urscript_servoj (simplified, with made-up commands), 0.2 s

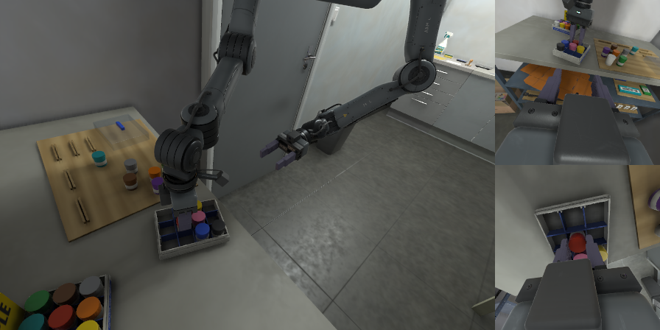R joints 22 5 18 57 10 -79 45, 521 -404 49, 0 0 -100, -96 -29 0, 33. L joints 29 10 -116 71 48 -6 46, 332 -160 103, 57 -79 -21, -81 -59 0, 60. Torso joints 654. Base. Camera 876 -345 527, -76 16 -63, 9 99 14
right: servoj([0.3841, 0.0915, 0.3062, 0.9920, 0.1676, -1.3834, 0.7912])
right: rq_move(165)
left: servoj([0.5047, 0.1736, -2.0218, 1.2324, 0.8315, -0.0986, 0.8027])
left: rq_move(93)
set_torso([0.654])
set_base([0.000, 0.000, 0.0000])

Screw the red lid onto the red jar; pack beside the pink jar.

right: servoj([0.3837, 0.0918, 0.3058, 0.9929, 0.1679, -1.3842, 0.7912])
right: rq_move(126)
set_base([0.000, 0.000, 0.0003])
